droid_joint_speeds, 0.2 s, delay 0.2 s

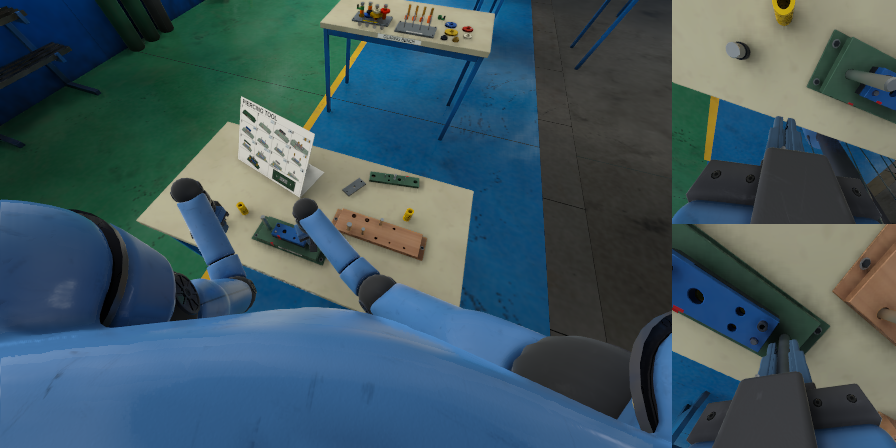R joints -47 26 66 0 -92 14, 428 158 78, 1 0 -100, 55 -83 1, 17. L joints 40 11 102 0 -112 -41, 392 478 147, 0 0 -100, -2 -100 0, 5. Torso joints 828. Base. Camera 89 8 876, 47 8 -88, 16 -99 0

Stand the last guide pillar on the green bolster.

[0.00, 0.00, 0.00, 0.00, 0.00, 0.00, 0.91, 0.00, 0.00, 0.00, 0.00, 0.00, 0.00, 0.92, 0.000, 0.000, 0.000, 0.00]
